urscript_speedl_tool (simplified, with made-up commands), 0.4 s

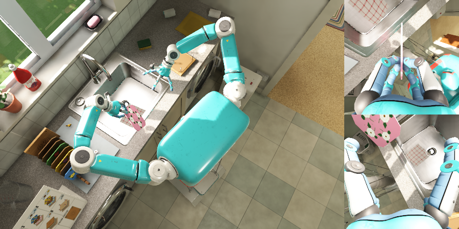R -119 1209 657, -46 76 -46, 22 60 77, 126, tips 0 -92 110, 93 0 110, 0 91 111, -92 0 110. L -293 1196 472, 47 87 11, 32 -28 91, 3, tips 0 8 122, 8 0 123, 0 -8 123, -8 0 122. Base. Camera 1438, -2 93 35, 100 3 0

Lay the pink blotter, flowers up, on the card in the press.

right: speedl(in_tool([0.003, -0.103, 0.037, 0.23, 0.04, -0.11]), a=5)
right: rq_move(0)
right: set_thumb([0.000, 0.000, 0.000])
right: set_index([0.000, 0.000, 0.000])
right: set_middle([0.000, 0.000, 0.000])
right: set_ring([0.000, 0.000, 0.000])
left: speedl(in_tool([-0.052, 0.215, 0.067, -0.74, -0.08, -0.61]), a=5)
left: rq_move(255)
left: set_thumb([0.000, 0.000, 0.000])
left: set_index([0.000, 0.000, 0.000])
left: set_middle([0.000, 0.000, 0.000])
left: set_ring([0.000, 0.000, 0.000])
set_base([0.000, 0.000, 0.000])
